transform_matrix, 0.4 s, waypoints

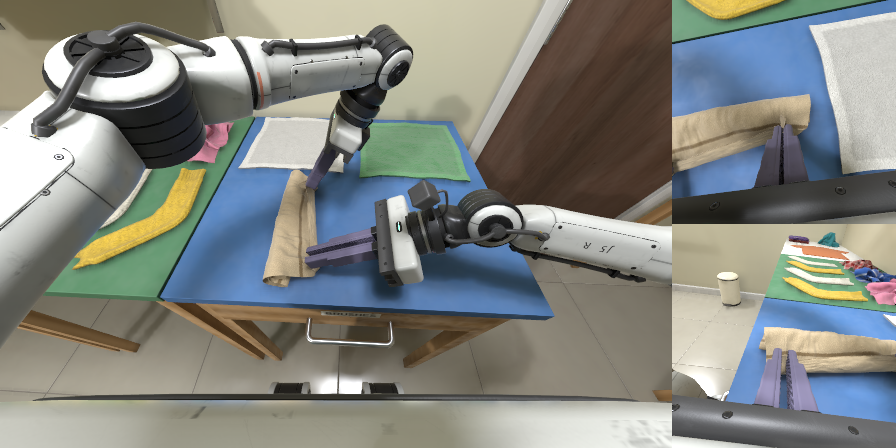R 345 37 836, 4 89 -45, 100 -6 -3, 8. L 536 51 840, 1 47 -88, 100 -7 -2, 2. Base. Head 0 52. Camera 145 0 1179, 62 0 -78, 0 -100 0
right matrix: 0.053 0.998 0.036 0.345 0.449 -0.056 0.892 0.037 0.892 -0.031 -0.451 0.836; gripper: 0.008
left matrix: 0.073 0.997 0.014 0.536 0.882 -0.071 0.466 0.051 0.465 -0.021 -0.885 0.840; gripper: 0.002
base: 0.000 0.000 0.000
head: 0.001 0.901

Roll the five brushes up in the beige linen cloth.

right matrix: 0.057 0.998 0.033 0.344 0.453 -0.055 0.890 0.037 0.890 -0.035 -0.455 0.836; gripper: 0.006
left matrix: 0.080 0.997 0.018 0.537 0.881 -0.080 0.465 0.052 0.465 -0.021 -0.885 0.840; gripper: 0.001
head: 0.004 0.901
